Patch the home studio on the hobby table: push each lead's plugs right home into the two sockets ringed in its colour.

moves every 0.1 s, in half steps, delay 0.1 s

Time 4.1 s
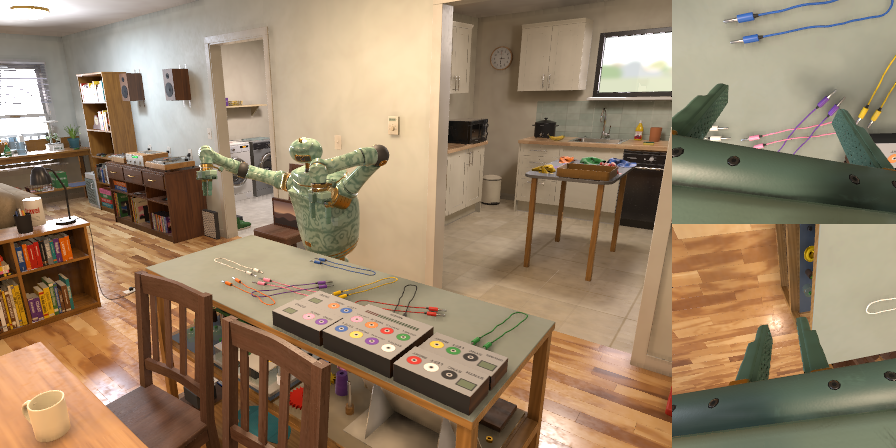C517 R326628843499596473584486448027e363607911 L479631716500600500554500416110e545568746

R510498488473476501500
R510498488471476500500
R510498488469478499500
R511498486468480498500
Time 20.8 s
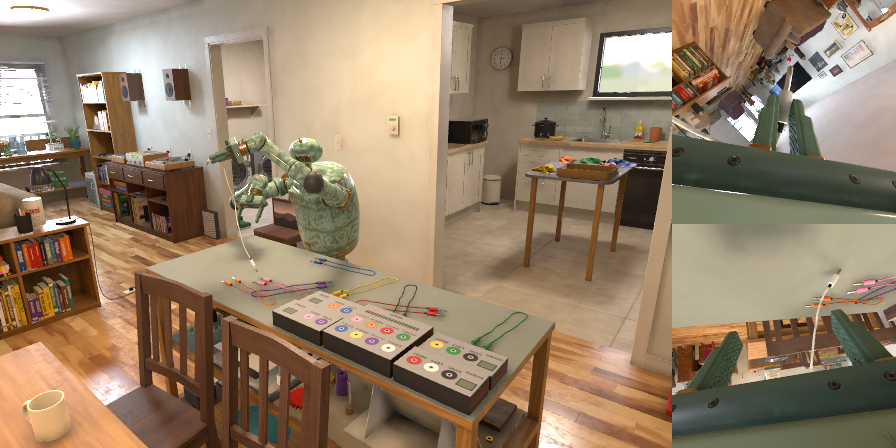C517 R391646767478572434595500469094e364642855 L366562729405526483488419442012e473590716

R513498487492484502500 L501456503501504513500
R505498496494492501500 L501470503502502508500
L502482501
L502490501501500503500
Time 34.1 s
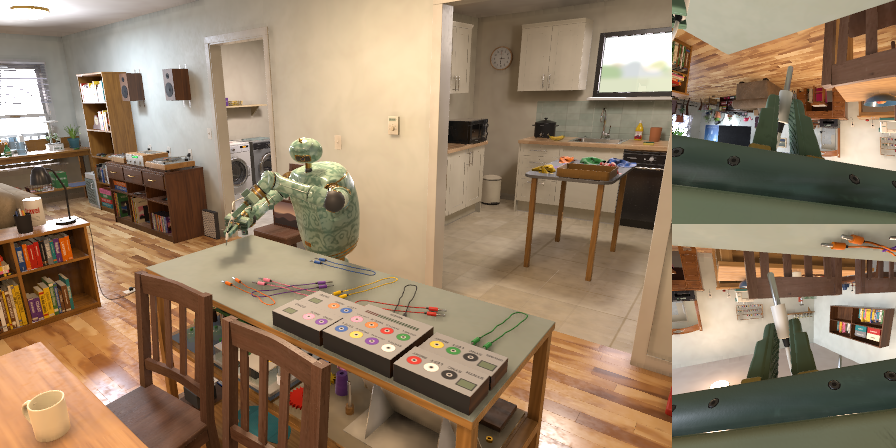C517 R371654745470529409595520475013e375667861 L388624715426564480518490402012e495608705

L507516497513492494500
hold
hold
L501498503500500500500
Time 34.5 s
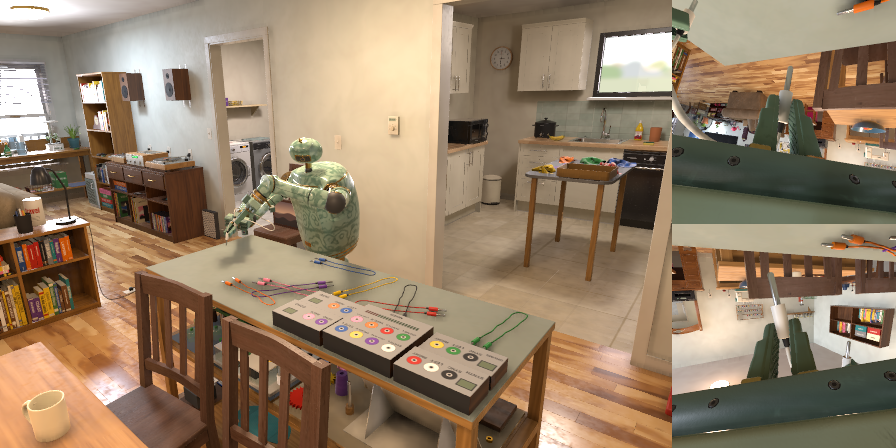C517 R371654745470529409595520475013e375667861 L390629714430569483523499403012e495609705

hold
hold
hold
R490494515503506495500
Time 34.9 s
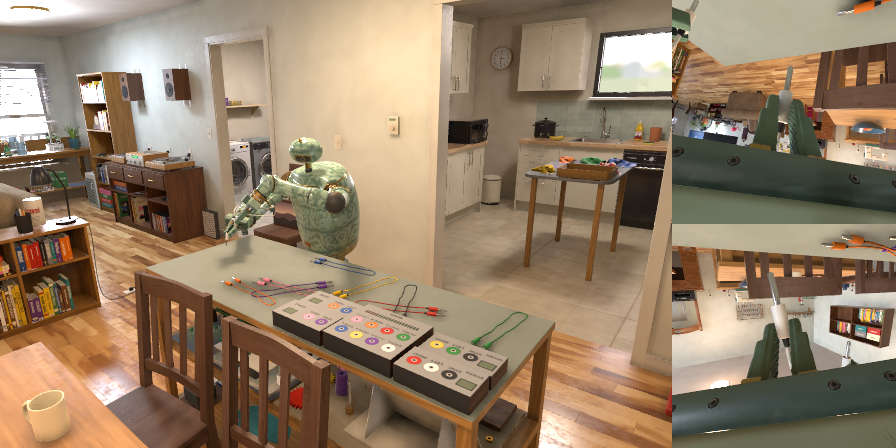C517 R371654745470529409595520475013e375667861 L390629715430570483523500403012e495609705

R478486531508510491500
R461476553512514489500 L502498501
R445468574514516485500
R440464585511516486500
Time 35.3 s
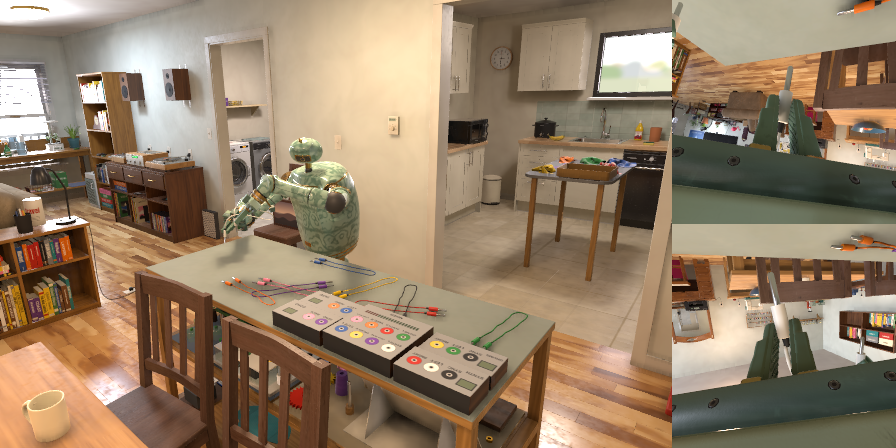C517 R366652751466535413594516470013e372665863 L390629714430569483523500403012e495609705

R440464585510514488500
R438464584510514488500
R438462584512514489500
R438462584512514489500
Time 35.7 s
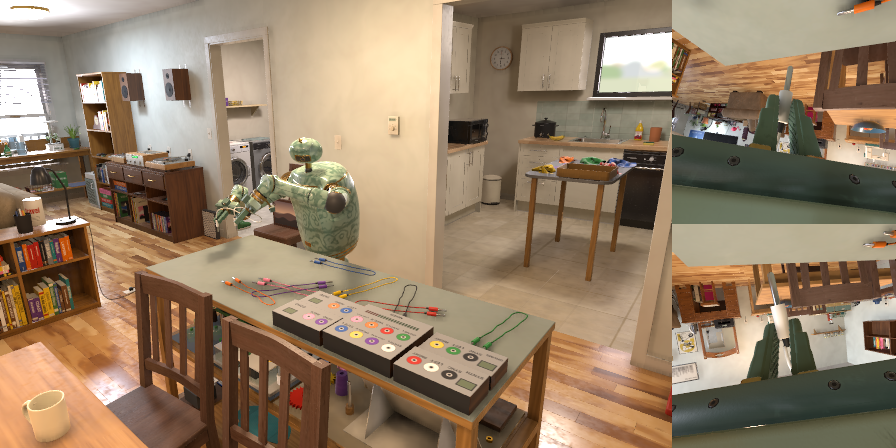C517 R353644770461546420591509460013e366658874 L390629714430569483523500403012e495609705

R438462584510514488500
R438462584510514488500
R440462585511514486500
R440464585511516486500
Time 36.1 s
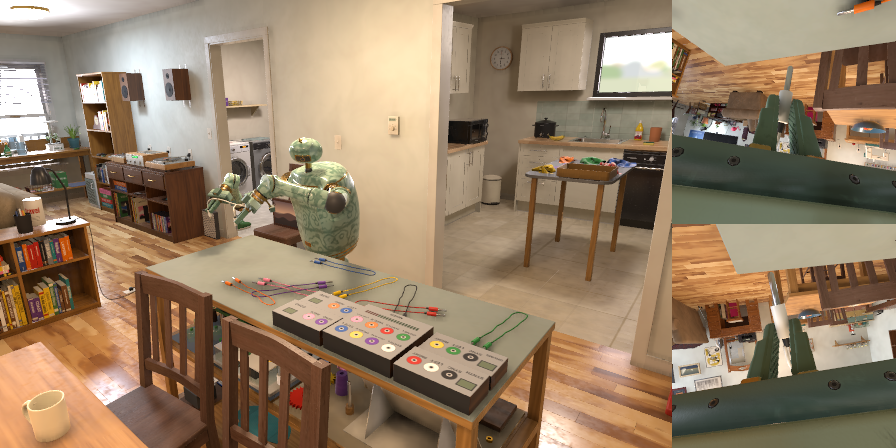C517 R339636788457556429587505452013e361648886 L390629714430569483523500403012e495609705

R445466578513516487500
R460476558512514489500
R479486532508510491500
R491494513504506493500
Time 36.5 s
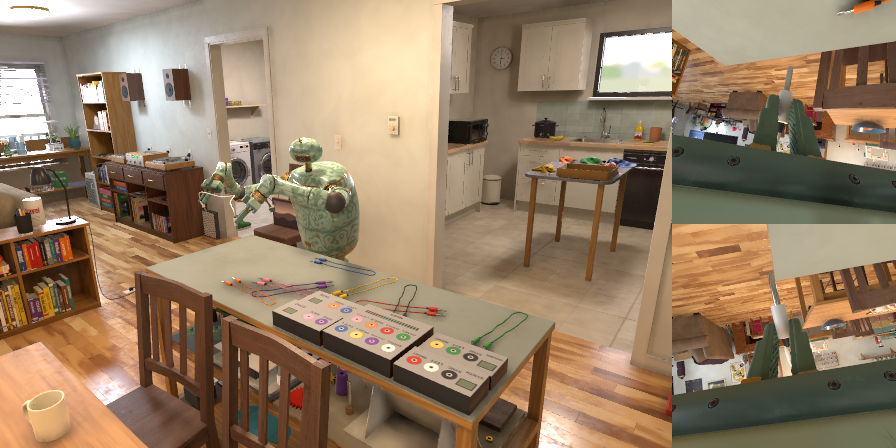C517 R328629804456566439582501443013e359638895 L390629715430569483523499403012e495609705

hold
hold
hold
hold
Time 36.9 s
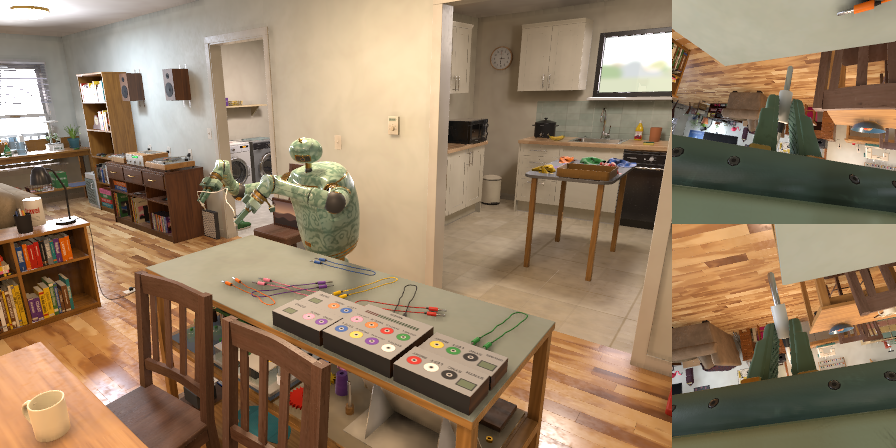C517 R327629806457568441580499440013e358636895 L390629715430569483523499403012e495609705

hold
R503500499
hold
hold
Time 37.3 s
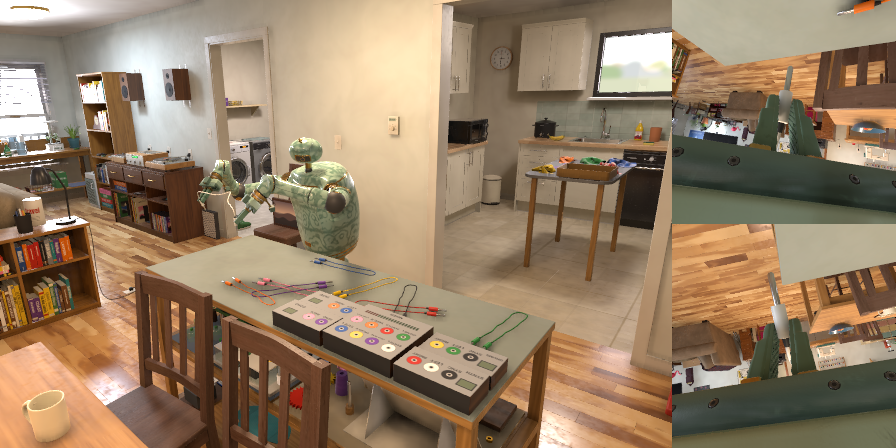C517 R327629806457568441580499440013e358636895 L390629715430569483523499403012e495609705

R502498501
hold
hold
hold
B500504501
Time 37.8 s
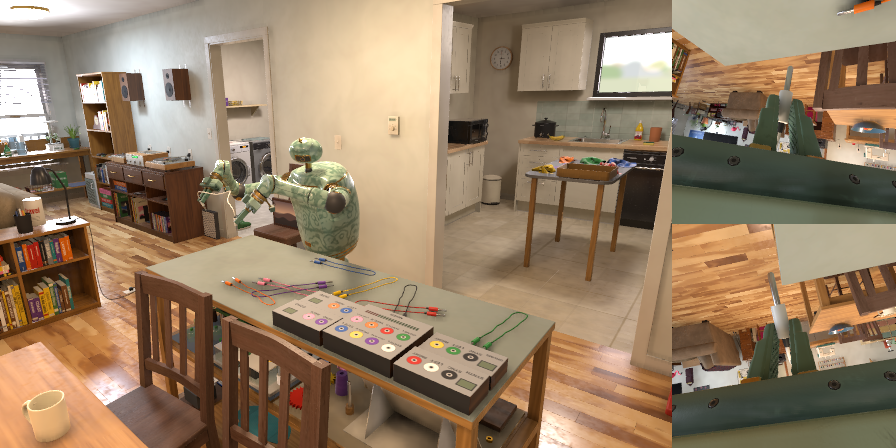C517 R327629806457568441580499440013e358636895 L390629715430569483523499403012e495609705

B499511502
B498519503
B496527505
B495534506
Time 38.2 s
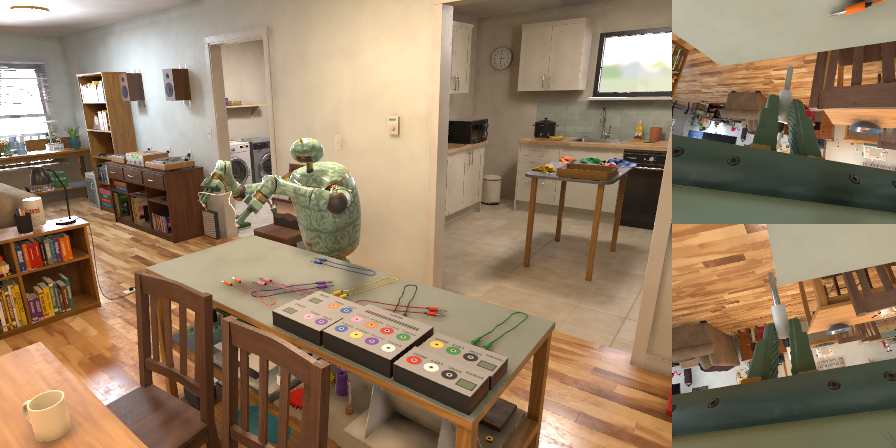C517 R330629802457568441581499441013e361636891 L393629711430570482524499403012e498609701

B495540507
B494546508
B493551509
B493555510
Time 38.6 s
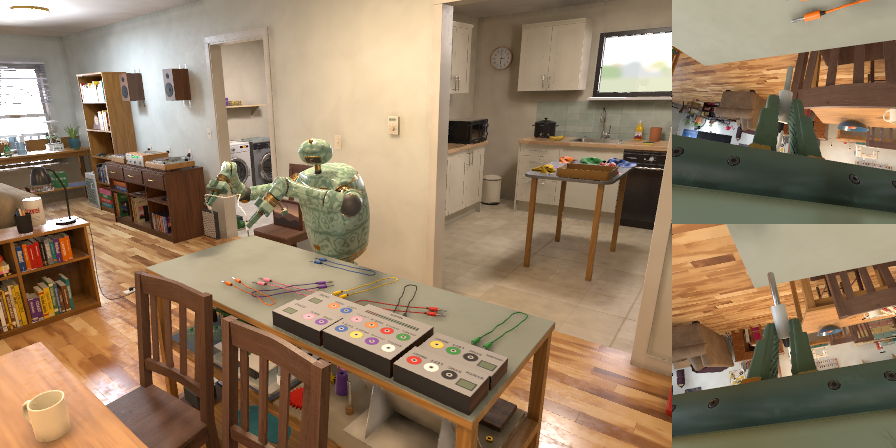C517 R342629785458568440582499443013e371636875 L407629696431570481526499403012e513609688

B493557511
B492560511
B492560511
B492559510
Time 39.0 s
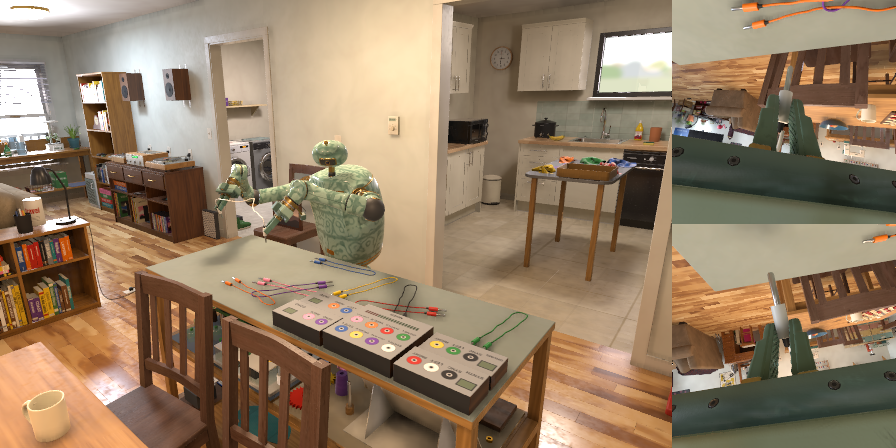C517 R361629761460568439584499445013e387636852 L428629674431570479529499404012e534609670

B492558510
B492556510
B493552510
B494548509
